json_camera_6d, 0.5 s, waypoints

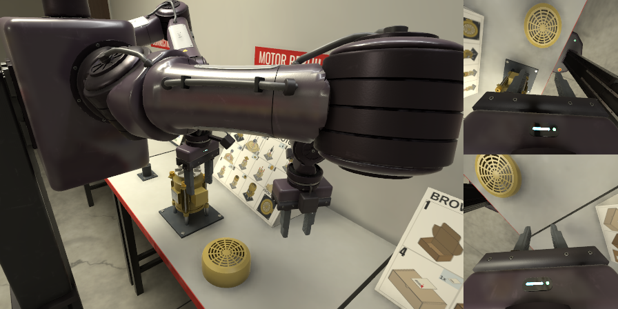R 140 164 611, -2 90 44, 98 -6 17, 40. L -85 79 739, -2 90 44, -60 34 -73, 60. Base. Camera 635, 2 -90 -43
{"right": {"position": [0.140, 0.164, 0.611], "rotation": [-0.178, -0.434, 0.883, 0.984, -0.060, 0.169], "gripper": 0.040}, "left": {"position": [-0.085, 0.079, 0.739], "rotation": [0.800, 0.277, -0.532, -0.599, 0.339, -0.725], "gripper": 0.060}, "base": [0.000, 0.000, 0.000]}

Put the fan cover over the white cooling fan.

{"right": {"position": [0.071, 0.234, 0.689], "rotation": [-0.705, -0.316, 0.635, 0.709, -0.297, 0.639], "gripper": 0.059}, "left": {"position": [-0.086, 0.184, 0.789], "rotation": [0.800, 0.273, -0.533, -0.599, 0.334, -0.728], "gripper": 0.060}, "base": [0.000, 0.000, 0.000]}
